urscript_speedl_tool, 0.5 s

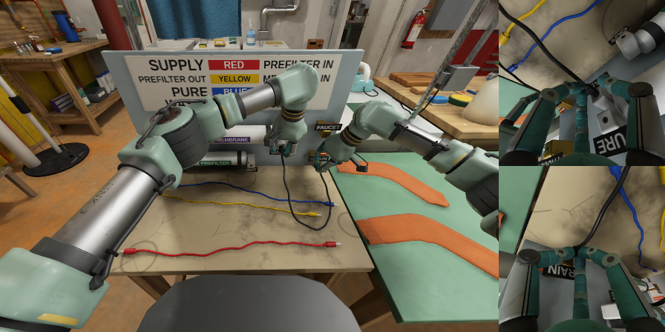R 240 444 496, -31 92 23, -94 -26 -20, 5, tips 0 -21 141, 6 -2 145, -4 -1 146. L 113 369 490, 3 97 25, -97 -3 23, 19, tips 0 35 146, 7 -4 147, -8 -4 147. Base. Head 0 41. Camera 527, 0 66 75, 100 0 0

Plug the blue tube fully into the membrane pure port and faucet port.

speedl(in_tool([0.000, 0.000, 0.000, 0.00, 0.00, 0.00]), a=5) # right
rq_move(221) # right
set_thumb([0.000, -0.002, 0.011]) # right
set_index([0.007, 0.004, 0.003]) # right
set_middle([-0.009, 0.006, 0.005]) # right
speedl(in_tool([0.000, 0.000, 0.000, 0.00, 0.00, 0.00]), a=5) # left
rq_move(223) # left
set_thumb([0.000, 0.000, 0.000]) # left
set_index([0.000, 0.000, 0.000]) # left
set_middle([0.000, 0.000, 0.000]) # left
set_base([0.000, 0.000, 0.000])
set_head([0.00, 0.00])
